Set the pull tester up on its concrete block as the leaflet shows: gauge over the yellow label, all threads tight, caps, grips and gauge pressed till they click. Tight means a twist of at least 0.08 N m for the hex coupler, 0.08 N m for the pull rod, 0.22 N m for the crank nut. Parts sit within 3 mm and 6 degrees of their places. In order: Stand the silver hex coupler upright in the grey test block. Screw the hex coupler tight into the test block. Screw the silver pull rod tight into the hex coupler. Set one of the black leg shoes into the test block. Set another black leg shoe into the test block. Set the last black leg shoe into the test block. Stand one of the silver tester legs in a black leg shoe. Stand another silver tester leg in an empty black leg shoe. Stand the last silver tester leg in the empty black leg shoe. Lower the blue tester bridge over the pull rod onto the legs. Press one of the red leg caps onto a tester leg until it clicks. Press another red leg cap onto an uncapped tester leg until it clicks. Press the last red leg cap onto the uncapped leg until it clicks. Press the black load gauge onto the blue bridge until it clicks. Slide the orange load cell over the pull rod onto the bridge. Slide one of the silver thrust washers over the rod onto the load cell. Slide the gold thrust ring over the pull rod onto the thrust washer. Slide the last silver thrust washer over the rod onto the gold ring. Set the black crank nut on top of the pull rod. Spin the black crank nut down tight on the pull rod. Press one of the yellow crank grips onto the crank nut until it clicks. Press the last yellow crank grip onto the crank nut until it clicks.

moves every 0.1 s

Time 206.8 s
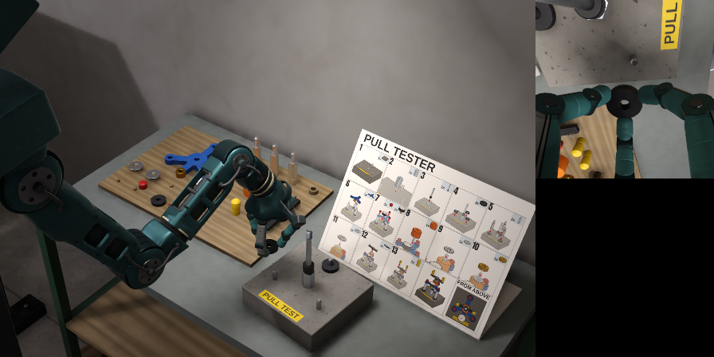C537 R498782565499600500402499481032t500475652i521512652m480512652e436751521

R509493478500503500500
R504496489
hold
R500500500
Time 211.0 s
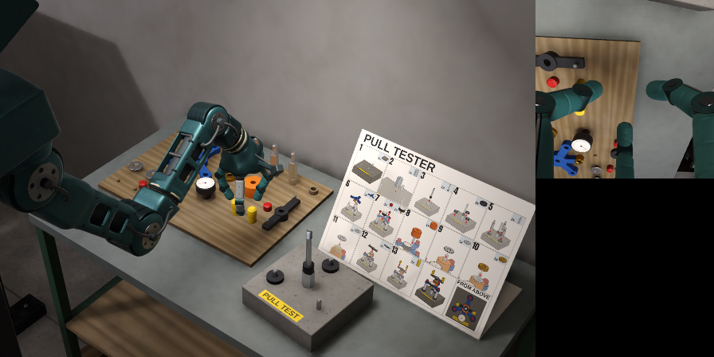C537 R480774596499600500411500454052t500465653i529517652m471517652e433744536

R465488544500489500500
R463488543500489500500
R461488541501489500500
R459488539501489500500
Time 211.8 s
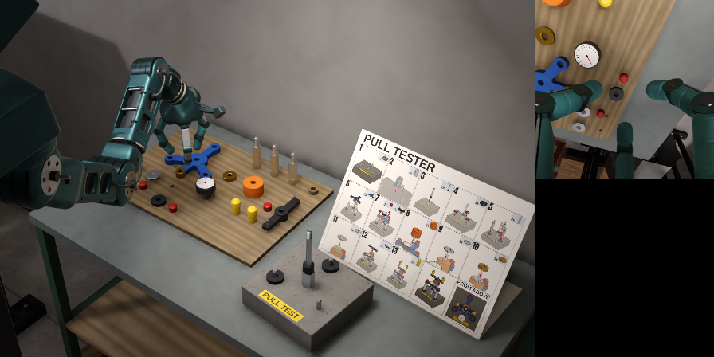C537 R446765629500600499429500429052t500465653i529517652m470517652e420732556

R454489528501490500500
R457490524501491500500
R466493517500493500500
R477495511500495500500
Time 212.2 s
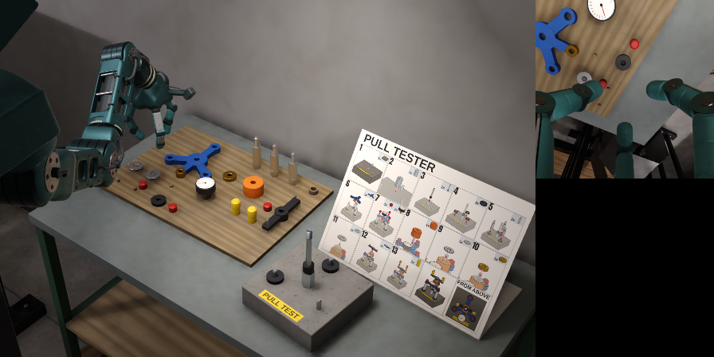C537 R429761637501600499438500421052t500465653i529517652m470517652e412726562

R489497505
hold
hold
hold
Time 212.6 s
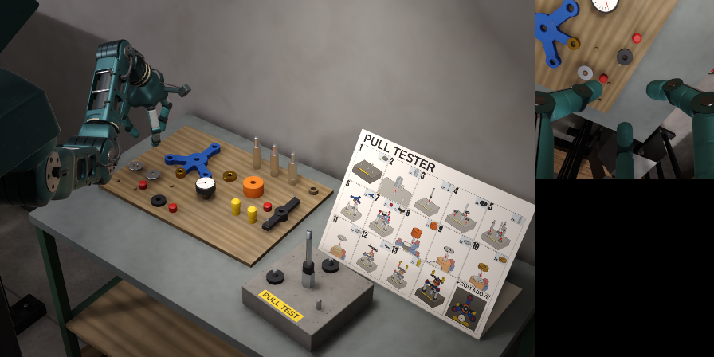C537 R428760638500600500439500420052t500465653i529517652m470517652e411725562

hold
hold
R500502500
R500506500e500506500
R500513500e500514500
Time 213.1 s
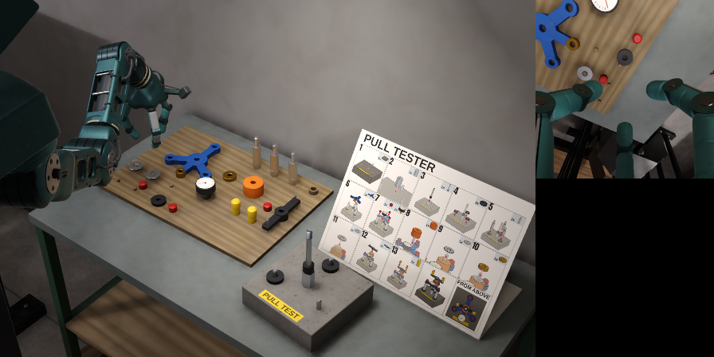C537 R428762638500600500439500420052t500465653i529517652m470517652e411726562

R500520500e500520500
R500525500e500522499
R500525500e500522499
R500524500e500522499
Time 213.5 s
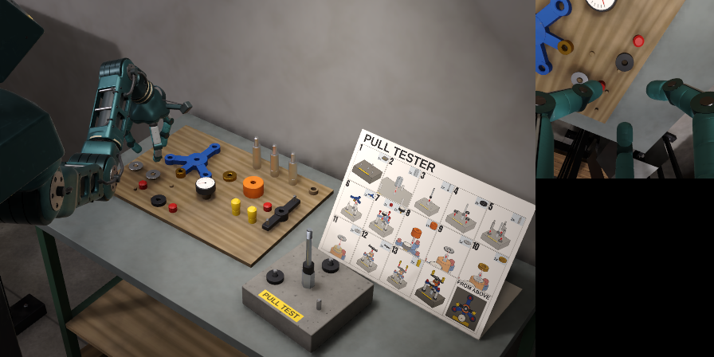C537 R428773638500600500439500420052t500465653i529517652m470517652e411735562

R500521500e500521500
R500521500e500521500
R500520500e500521500
R500520500e500521500
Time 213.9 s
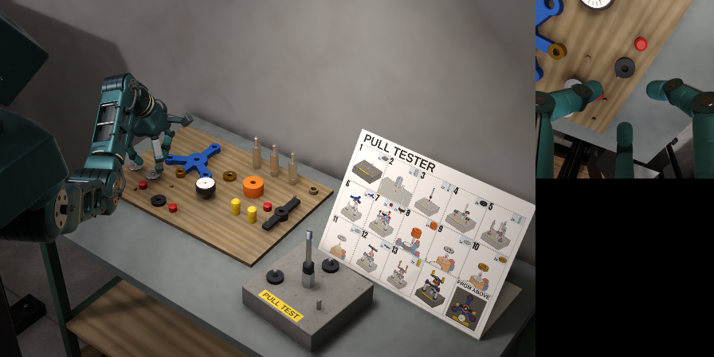C537 R427782638500600500439500420052t500465653i529517652m470517652e411744562

R500520500e500521500
R501521500e500521500
R501520500e500521500
R500521500e500521500
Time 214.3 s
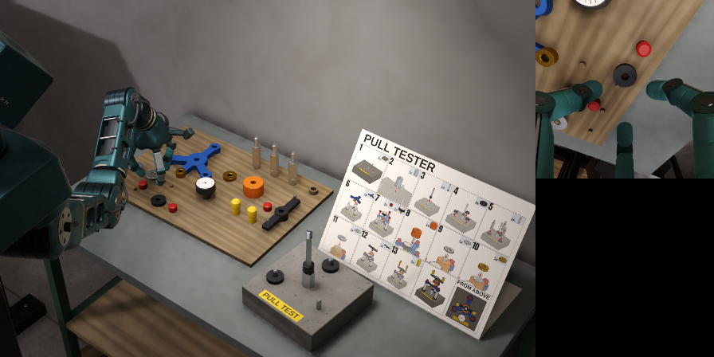C537 R428790638500600500439500420052t500465653i529517652m470517652e411752562

R500519500e500521500
R500515500e500519501
R500508500e500512501
hold
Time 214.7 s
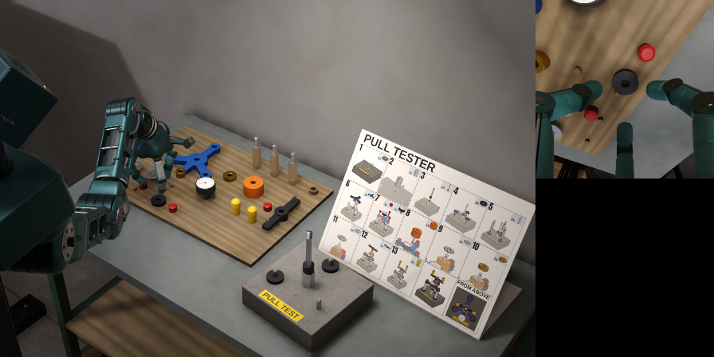C537 R428796638500600500439500420052t500465653i529517652m470517652e411760562

hold
hold
hold
R500502500
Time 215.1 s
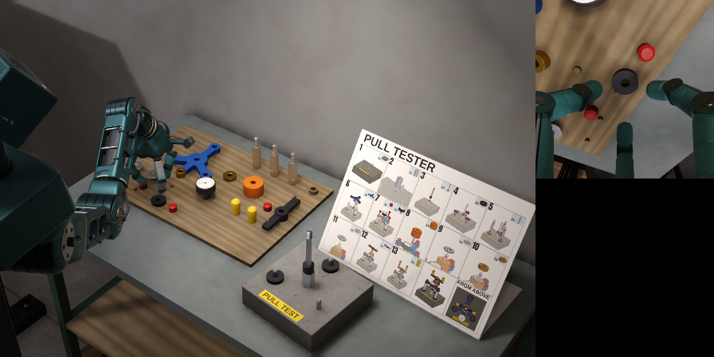C537 R428796638500600500439500420052t500465653i529517652m470517652e411760562

R500508500
R500515499
R500523499
R500527499
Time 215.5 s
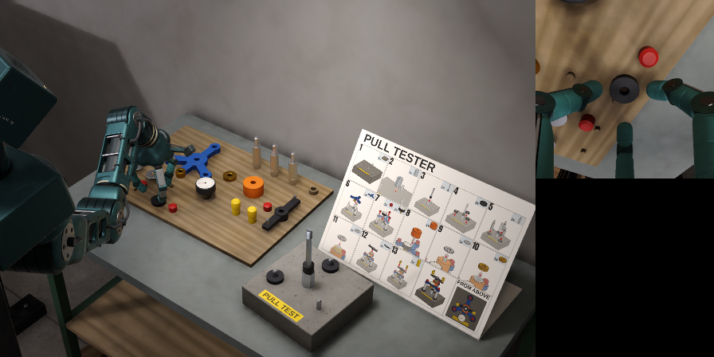C537 R428803638500600500439500420052t500465653i529517652m470517652e411762561

R500525500
R499519500
R500509500
R500503500
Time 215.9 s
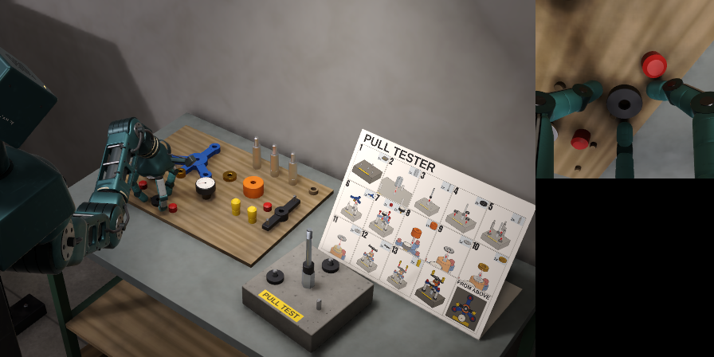C537 R427809638500600500439500420052t500466653i529517652m470517652e410764560

Rt500503500i498499500m502499500
R500502500t500506500i496498500m504498500
hold
R500502500500500501500t500506500i496498500m504498500
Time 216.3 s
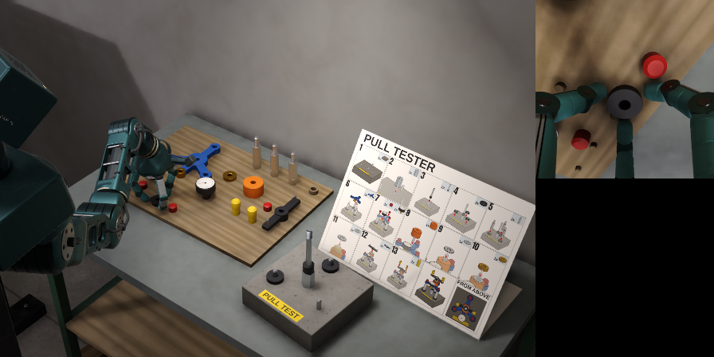C537 R428809638501600500439500420044t500470653i526515652m474515652e410764560

Rt500506500i496498500m503498500
Ri496498500m503498500
Rt500506499i496498500m503498500
Rt500506499i496498500m503498500
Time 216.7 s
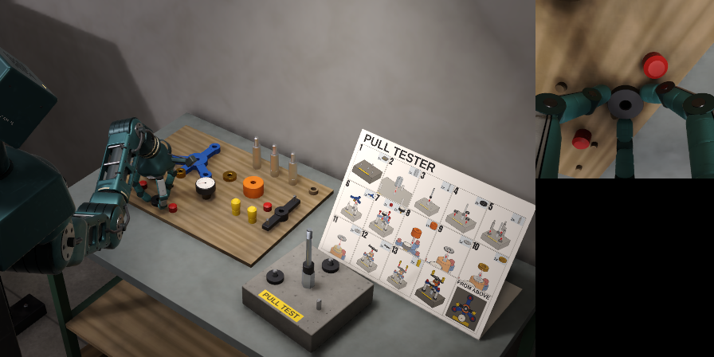C537 R428809638500600500439500420035t500476653i523513652m477513652e411764560

Rt500501499i496498500m503498500
Rt500502499i497498499m503498499
Rt500507497i491495496m509495496
Rt500513495i485492493m515491493
Rt500514494i484491492m516491492
Rt500513495m515491493
hold
Rt500512495
hold
R499500499
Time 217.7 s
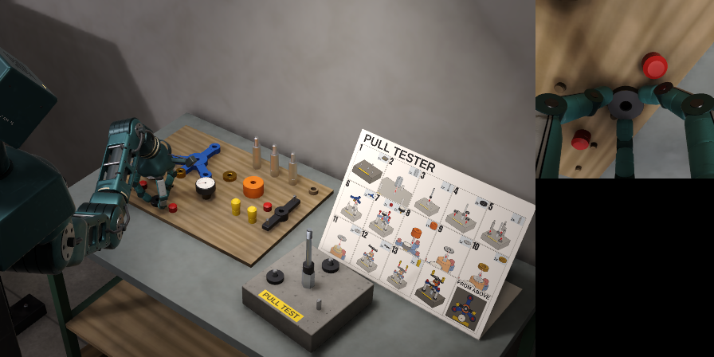C537 R428809638500600500439500421031t500477652i521512652m478512652e411764560

R499492499
R500482500
R502469501
R506463499500501500500
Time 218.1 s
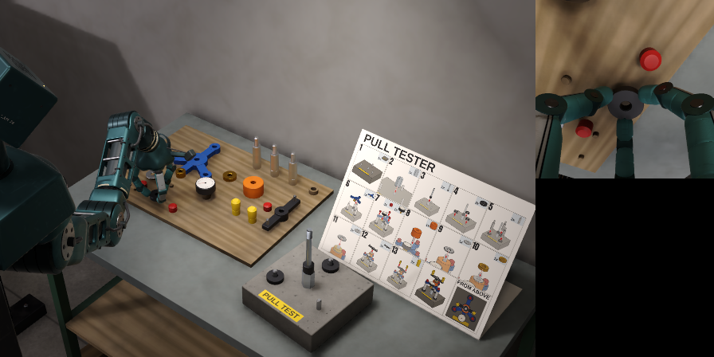C537 R428802638500600500439500420031t500477652i521512652m478512652e411762561

R524467495500507500500
R543477491500512500500
R554483487500515500500
R556486484499516500500
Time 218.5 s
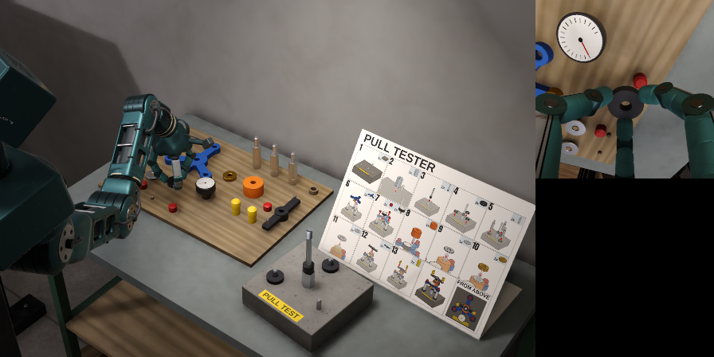C537 R443791635500600500428500430031t500477652i521512652m478512652e418759562

R555487482500516500500
R554487480500516500500
R553487478500516500500
R553486476499516500500
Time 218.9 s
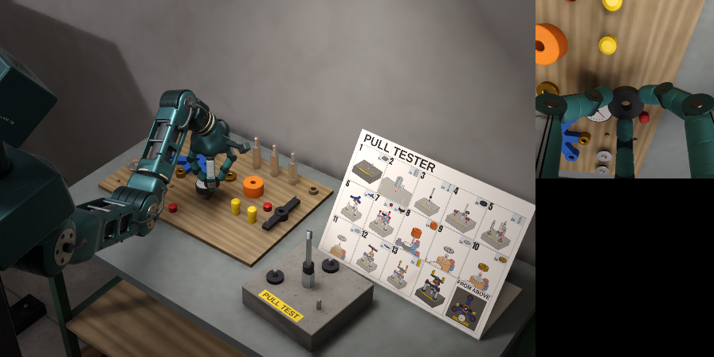C537 R466786627499600500414500449031t500477652i521512652m478512652e430755561

R552488473499516499500
R550487471500516499500
R548487470500515500500
R548486467500515500500
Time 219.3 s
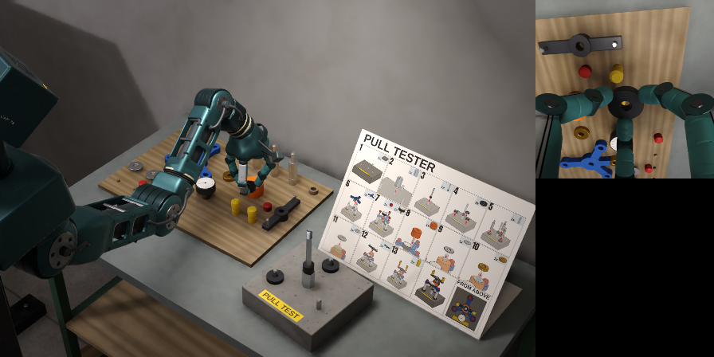C537 R484781616500600500405500467031t500477652i521512652m478512652e441752558

R547486465500516499500
R545487464500516499500
R543487462499516500500
R541487460499516500500
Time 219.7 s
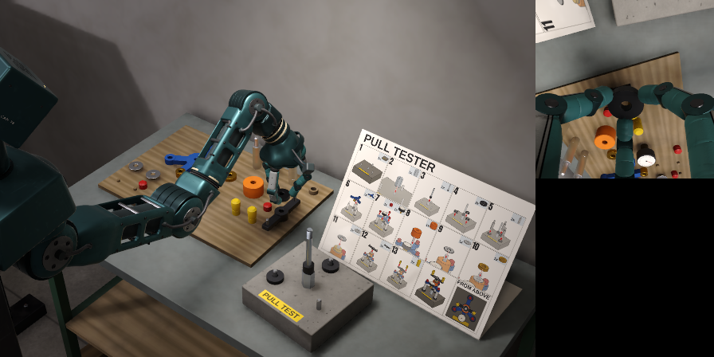C537 R506775600500600500400500493031t500477652i521512652m478512652e452748552

R540487458500516500500
R538487457500515500500
R536487455499515500500
R534487454499516499500
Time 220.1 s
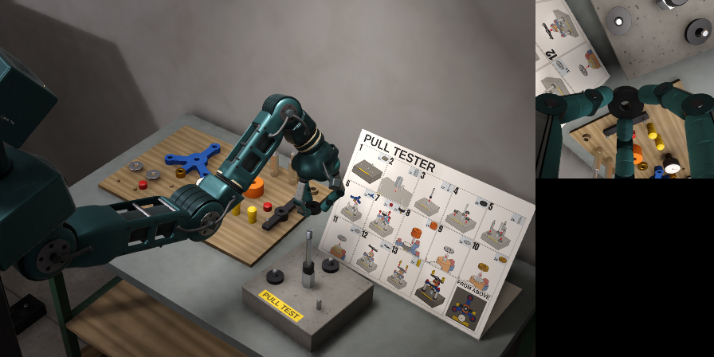C537 R523770582499600500401499515031t500477652i521512652m478512652e463744545

R533487453500516499500
R531487451500516500500
R529486449500516500500
R527487449500516500500
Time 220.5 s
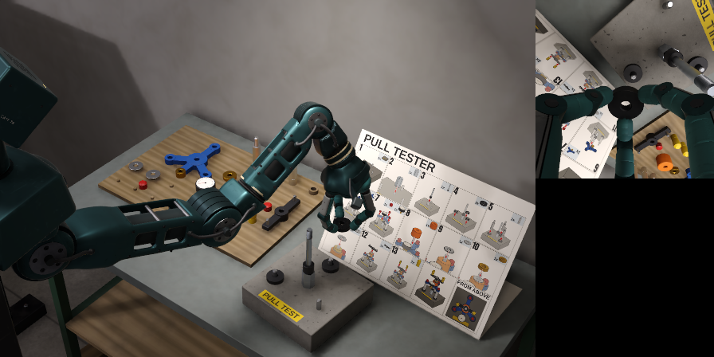C537 R536765561500600500408500538031t500477652i521512652m478512652e472739536

R524487448499516500500
R522487447499516500500
R520486446500515499500
R518487445500515499500
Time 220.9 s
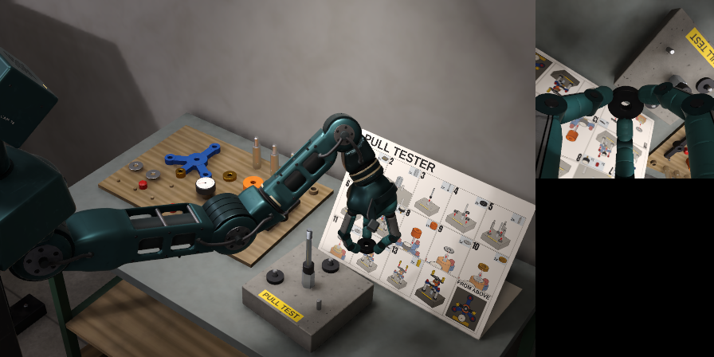C537 R545760542500600500417500556031t500477652i521512652m478512652e479734525

R515487444500516500500
R513487444499516500500
R511487444499516500500
R509487444500515500500
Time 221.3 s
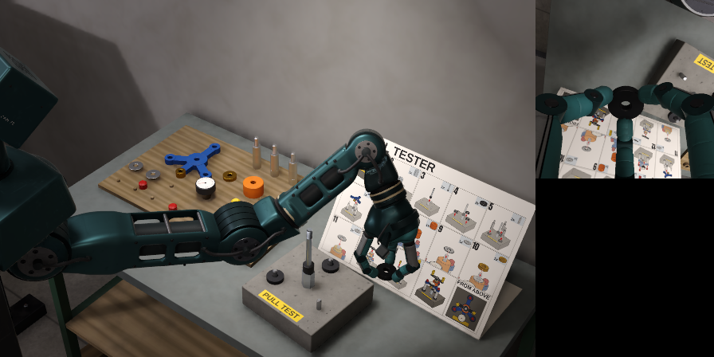C537 R551755518500600500432500574031t500477652i521512652m478512652e485729514

R506487445500515500500
R504488450500514500500
R502491462499510500500
R500494474499507500500
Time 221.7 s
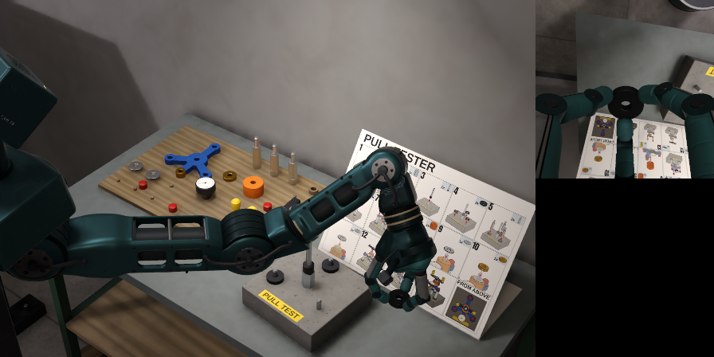C537 R554749494500600500450500587031t500477652i521512652m478512652e488724502

R500496488
R500498497
hold
hold
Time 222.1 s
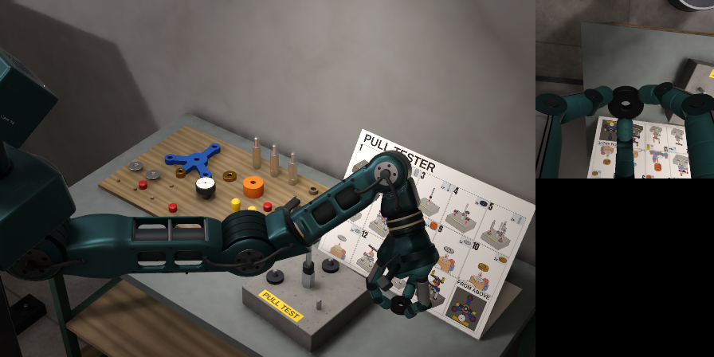C537 R554748491500600500453500588031t500477652i521512652m478512652e488723501

B499500503
Ri485492493m516491492 B498500512
B496500525
B494500538
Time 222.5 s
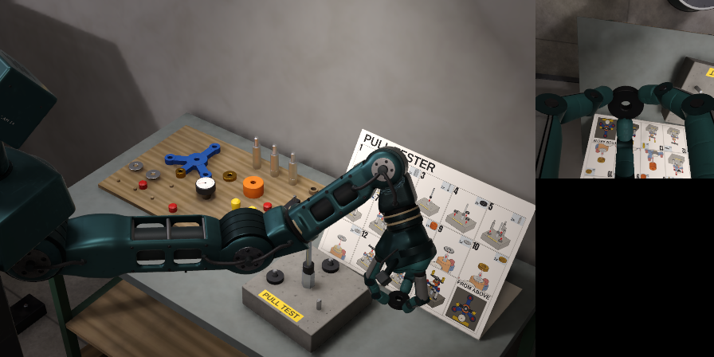C537 R553749495500600500451500587031t500477652i521512652m479512652e487723504

R498499502 B492500549
B490500559
R499499501 B489499567
B489499572
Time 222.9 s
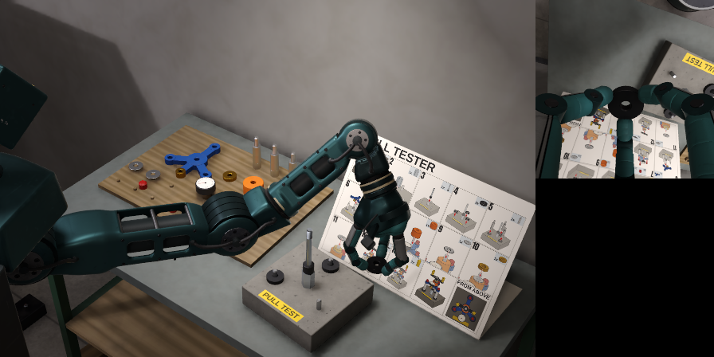C537 R545749520500600499436500576031t500477652i521512652m479512651e479723515

B488499575
B488499577
B488499576
B489499571
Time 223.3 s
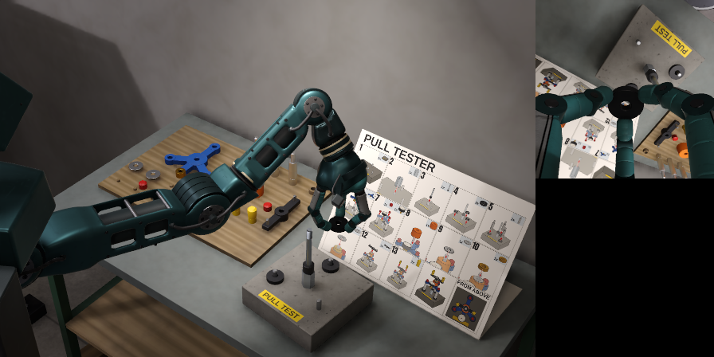C537 R528748548500600499420500560031t500477652i521512652m479512651e465723529

B490499565
B492499557
B493499548
B495499536
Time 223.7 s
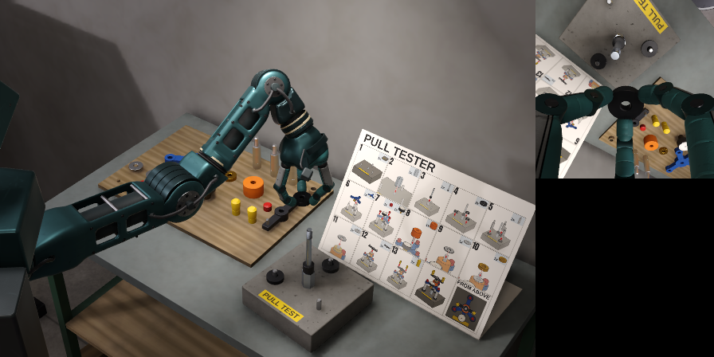C537 R512748566500600499411500546031t500477652i521512652m479512651e453723536

R501500499 B497499522
B500500510
R502500499
hold
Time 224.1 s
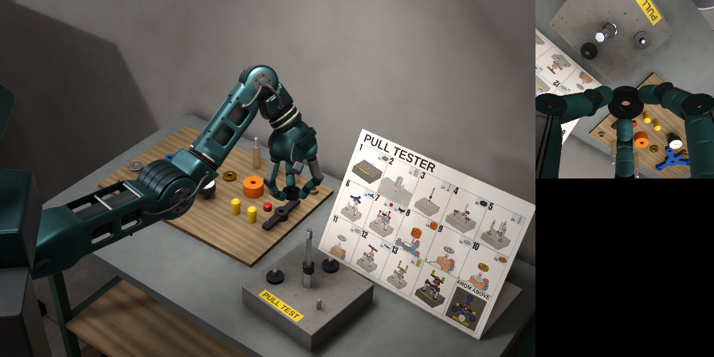C537 R509748569500600499409500542031t500477652i521512652m479512651e451723538

hold
hold
hold
hold
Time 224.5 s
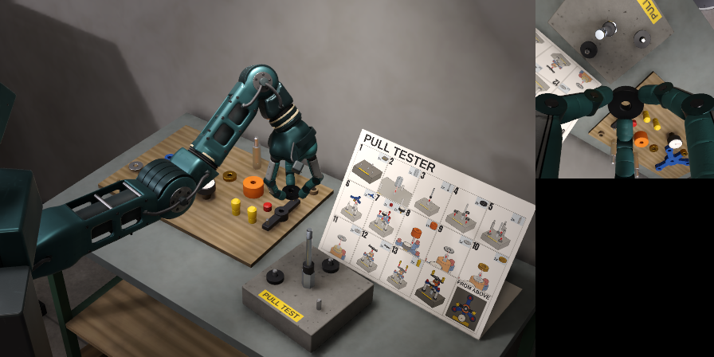C537 R509748570500600499409500542031t500477652i521512652m479512651e450723538

hold
R504501492500502500500
R509502482500504500500
R516503468500507500500
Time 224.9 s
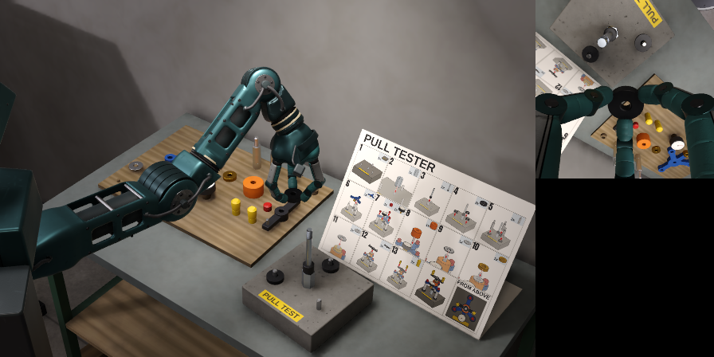C537 R510749566500600499410500544031t500477652i521512652m479512651e452724536

R521505457500509500500
R523510450500510500500
R521516449500510500500
R516529455500509500500
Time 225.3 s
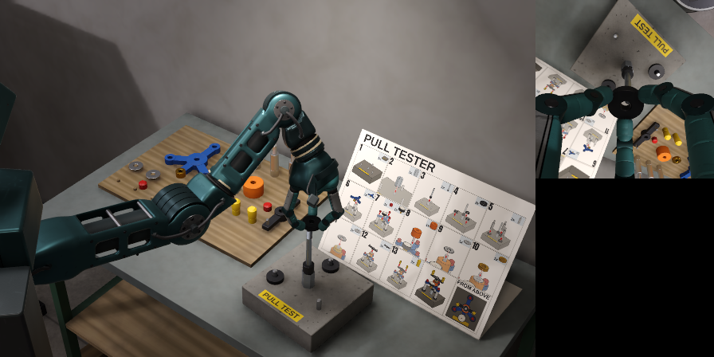C537 R519753547500600500417500556031t500477652i521512652m479512651e458731526

R511542466500507500500
R505550481500505500500
R502550492
R500541499
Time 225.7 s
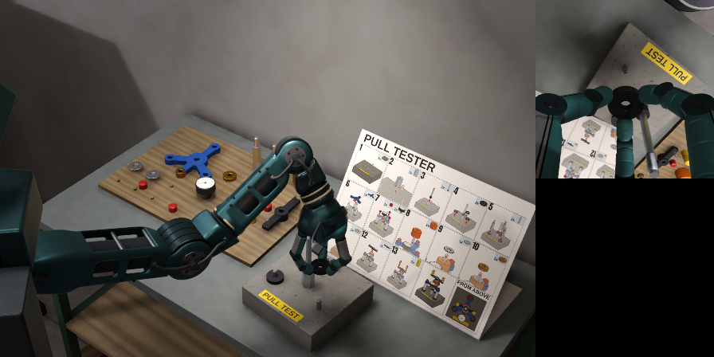C537 R522772537500600500422500563031t500477652i521512652m479512651e457744519

R500528500
R499513500
hold
hold
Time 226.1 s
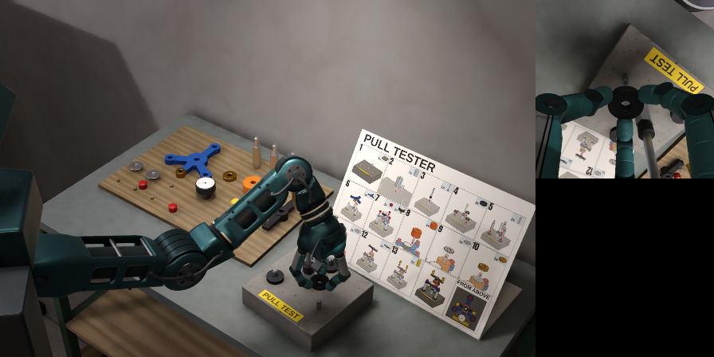C537 R522780537500600500422500563031t500477652i521512652m479512651e456749518

hold
R500508500
R500516499501500499500
R500520499502500499500
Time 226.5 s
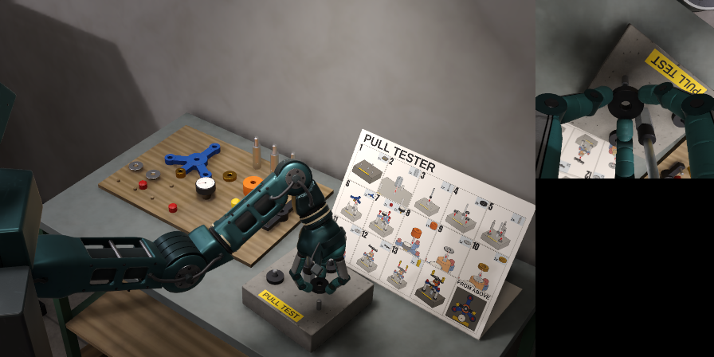C537 R522783537500600500422500562031t500477652i521512652m479512651e455751518

R500518499
R500515499
R499513499
R500513500
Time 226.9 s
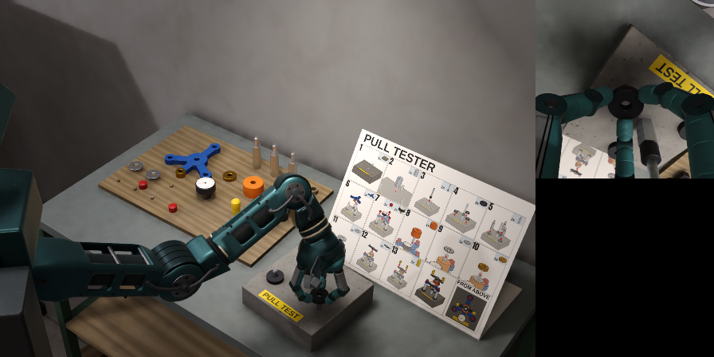C537 R522790537501600502422500562031t500477652i521512652m479512651e454754516

R500514500
R500516500
R500516500
R499510500
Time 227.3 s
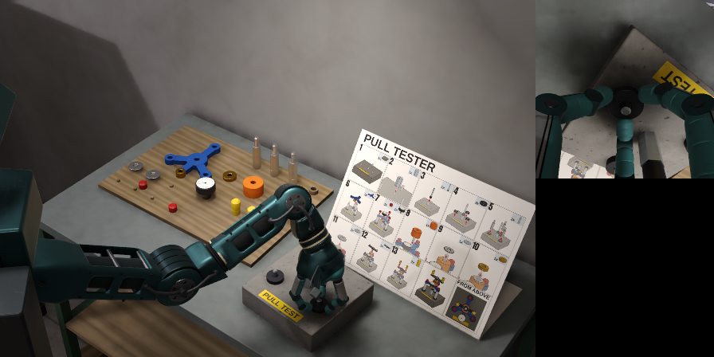C537 R522796537501600502422500562031t500477652i521512652m479512651e452756516

R500503500
hold
hold
Rt500506498i492496497m508495497
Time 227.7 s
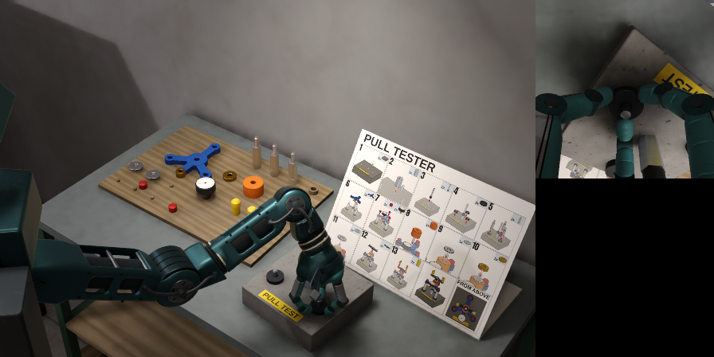C537 R522797537501600502422500562031t500477652i521512651m479512651e452757516

Rt500501500i499500500m501500500
Rt500499500i501500500m499500500
Rt500498500i501501500m499501500
Rt500498500i502501500m499501500
Rt500497500i503502500m498501500
Rt500493500i506503501m496502500
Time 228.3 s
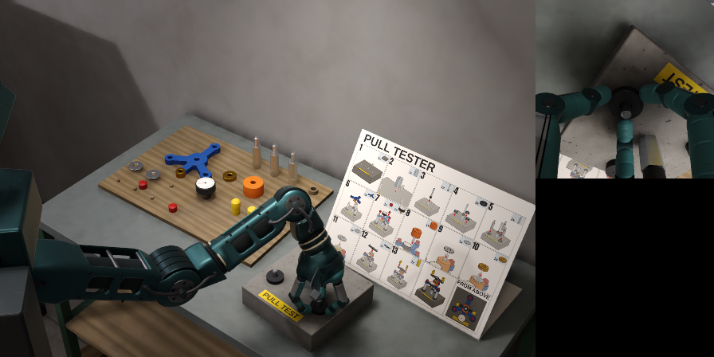C537 R522797537501600502422500562036t500475652i523513651m476514652e452757516

Rt500491500i507504501
Rt500491500i507504501m497502500
Ri507504501m499501500
R499496500t500500501i506504502
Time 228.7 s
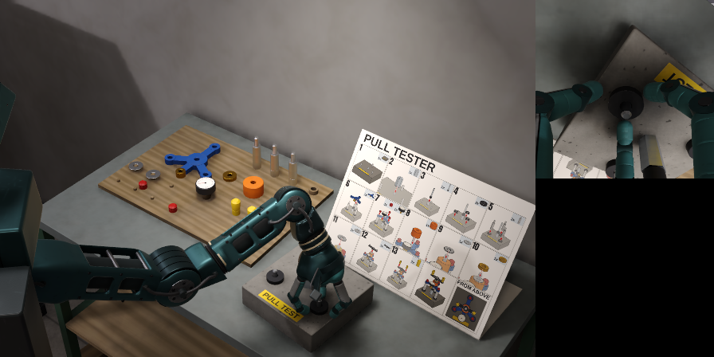C537 R522797537501600502422500562048t500466652i526515651m473516652e452756516

R499487500t500503501i506503502
R500474500i501501501
R500462500i497498500
R500453500t500505499i495497499m504498500
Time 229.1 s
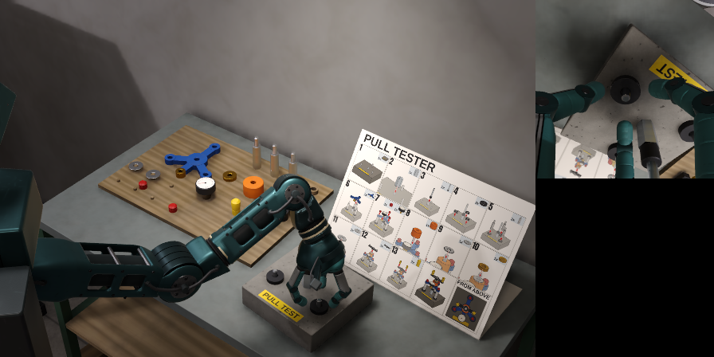C537 R522788537501600502422500562050t500468653i531518653m472516652e454753516

R500444500t500505499i494497499
R499440503500499500500t500505500i495497500m504498500
R497440509500497500500i496498500
R491449521500493500500t500501500m502499500
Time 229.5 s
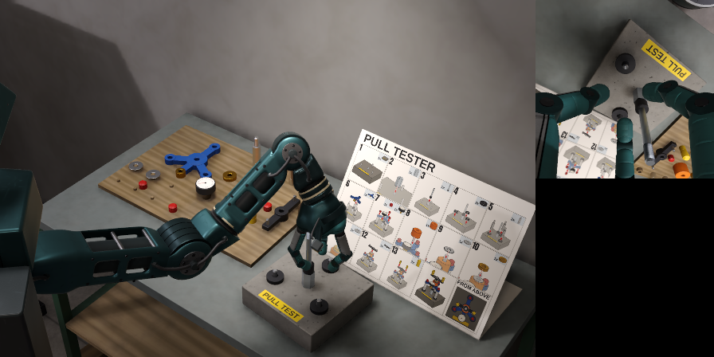C537 R522767538502600502421500562039t500473652i525515653m476514652e458741520

R484461536500488501500t500506498i492496497m508495497
R477476547499483501500t500499500i499499500m501500500
R473490552499481500500t500499501
R469498553500481500500t500497501
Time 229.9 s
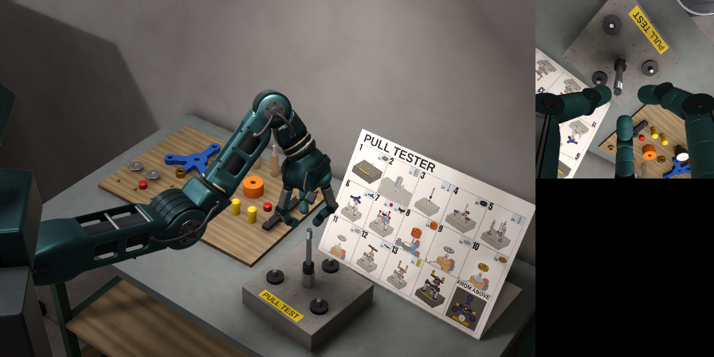C537 R515752553501600501411500545031t500476652i521512652m480511651e454733530

R467500552500481500500
R465500550500480500500
R463500548500480500500
R460500547500480500500
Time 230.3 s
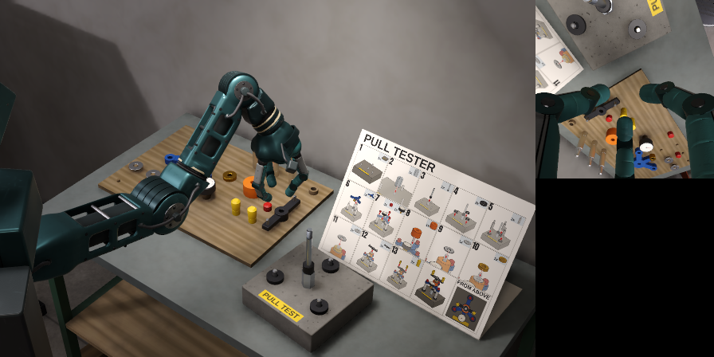C537 R499752577500600501401500515036t500474652i523513652m478513652e445734540

R459500546500481500500
R457500544500481500500
R455500541500481500500
R453500538500481501500
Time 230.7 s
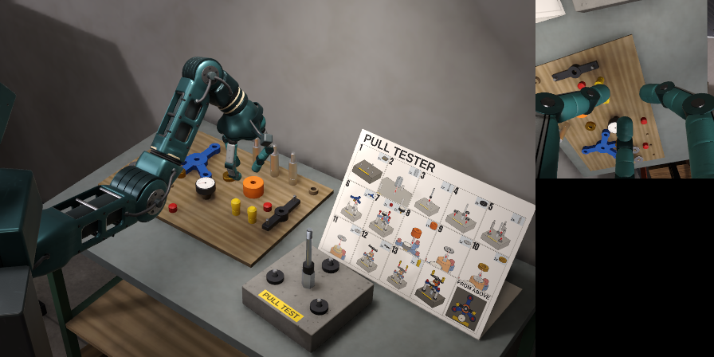C537 R483752594500600500400500490036t500474652i523513652m478513652e434734549

R452500537500481501500
R450499535501481500500
R448500533501481500500
R447503531500481500500
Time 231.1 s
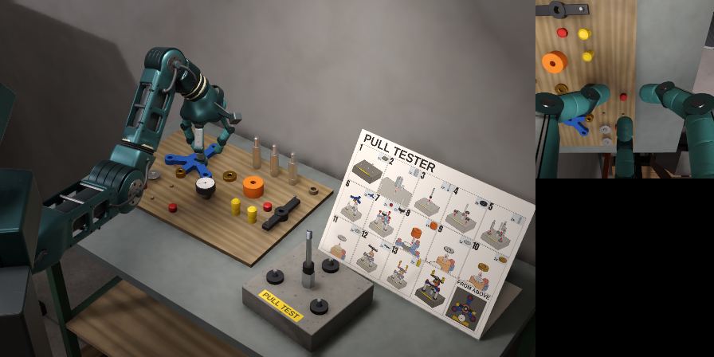C537 R459752611500600500409500460036t500474652i523513652m478513652e422735555

R447507528500481500500
R452519523500483500500
R461535517500487501500
R475548511500491501500
